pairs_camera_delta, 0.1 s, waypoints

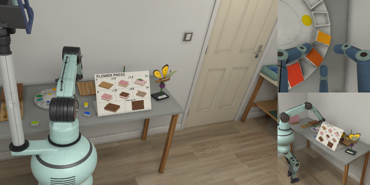R -620 -41 1905, -70 37 61, 11 -79 61, 54, tips 0 -37 147, 27 15 146, -32 19 147. Base. Camera 1113, 12 -84 -54

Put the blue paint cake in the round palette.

position x=+10 y=-9 z=-14 rotation rx=-1.5 ry=+4.1 rz=-1.6 grip=+6 thumb thumb_x=+0 thumb_y=-2 thumb_z=+0 index index_x=+5 index_y=+3 index_z=+1 middle middle_x=-1 middle_y=+0 middle_z=+0 | base forward=+0 left=+0 turn_left=+0.0
